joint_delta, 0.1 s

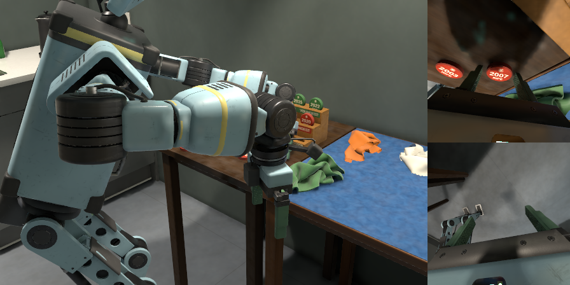R joints 62 105 -42 120 -81 80 -161, 336 -507 957, 0 0 -100, 0 -100 0, 110. L joints 96 4 -77 33 94 -85 -106, 599 66 777, -27 -33 -91, 76 -65 0, 68. Torso joints 412. Base. Camera 63 -1168 1442, 22 88 -42, 96 -26 -4

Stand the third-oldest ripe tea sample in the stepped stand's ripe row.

L500500500499500500500474
